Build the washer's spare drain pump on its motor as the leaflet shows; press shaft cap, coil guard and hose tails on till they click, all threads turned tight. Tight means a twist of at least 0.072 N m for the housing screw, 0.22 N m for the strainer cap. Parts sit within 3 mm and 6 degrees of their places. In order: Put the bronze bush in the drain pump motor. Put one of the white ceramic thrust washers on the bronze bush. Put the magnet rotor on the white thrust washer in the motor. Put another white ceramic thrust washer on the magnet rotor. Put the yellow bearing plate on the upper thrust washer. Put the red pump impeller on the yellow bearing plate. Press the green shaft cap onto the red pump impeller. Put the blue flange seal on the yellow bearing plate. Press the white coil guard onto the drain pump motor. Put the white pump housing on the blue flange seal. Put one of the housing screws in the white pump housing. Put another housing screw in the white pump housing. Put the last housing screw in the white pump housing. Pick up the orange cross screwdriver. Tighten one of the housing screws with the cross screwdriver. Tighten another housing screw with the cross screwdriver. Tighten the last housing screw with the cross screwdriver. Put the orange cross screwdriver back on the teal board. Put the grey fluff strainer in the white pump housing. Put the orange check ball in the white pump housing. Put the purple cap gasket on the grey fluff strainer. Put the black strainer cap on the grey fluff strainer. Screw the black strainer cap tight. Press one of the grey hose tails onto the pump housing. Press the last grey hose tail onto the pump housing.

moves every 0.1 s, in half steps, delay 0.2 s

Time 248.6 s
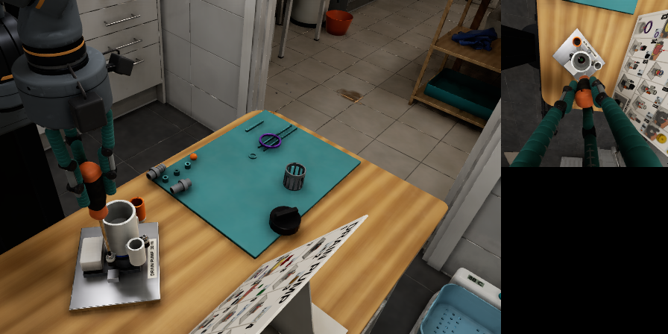C540 R453608358502600500600498507031e414506393

R500502502502614500500
R500502504502612502500
R502502502502612502500
R502502502502614502500
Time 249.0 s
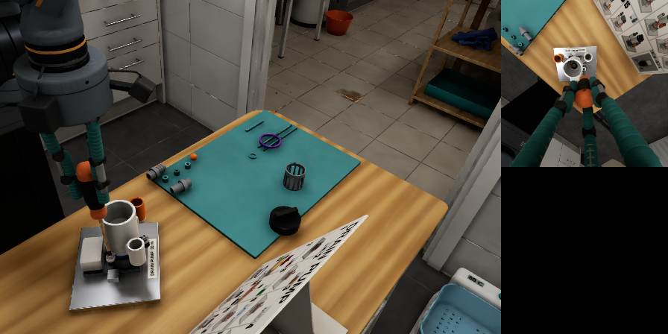C540 R453608358502600499570498429031e417506397

R502502502500614500500
R502502502500614500500
R502502502502606500500
R502502500502566500500
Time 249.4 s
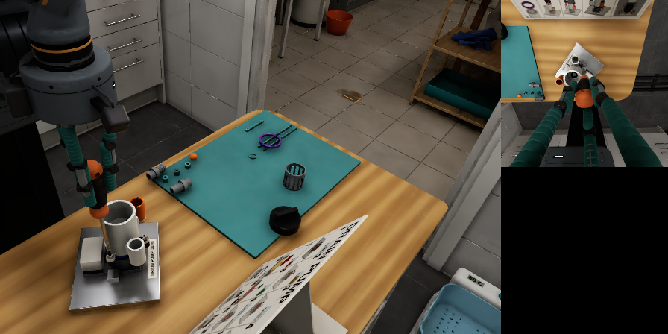C540 R454608358500600498491498400031e421506401

hold
hold
hold
R500494500
